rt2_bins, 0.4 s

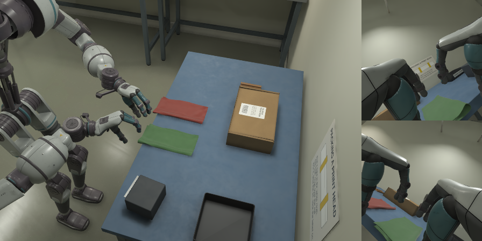R 503 44 941, 71 31 -64, 58 26 77, 74, tips 11 -26 146, 30 68 155, 6 68 155. L 505 140 944, 70 -30 -65, -60 24 -76, 74, tips 10 26 145, 30 -68 155, 6 -68 154. Base. Camera 950 -733 1939, -20 65 -74, 96 29 0

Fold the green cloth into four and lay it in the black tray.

0 132 129 118 128 128 128 96 128 128 128 128 128 128 128 128 128 131 126 118 128 128 128 96 128 128 128 128 128 128 128 128 128 128 128 128
